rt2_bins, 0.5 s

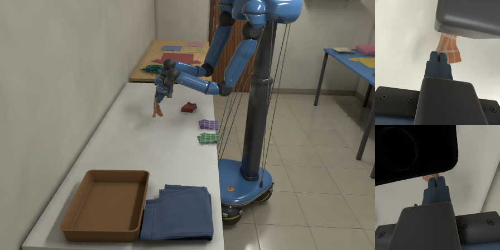R 590 -40 172, 37 0 -93, 93 0 37, 3. L 591 45 175, 35 -38 -86, -93 -1 -38, 2. Base. Camera 825 1898 950, -20 -87 -45, -98 21 2

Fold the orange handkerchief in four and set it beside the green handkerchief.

0 128 128 128 128 128 128 250 128 128 128 128 128 128 255 122 151 125
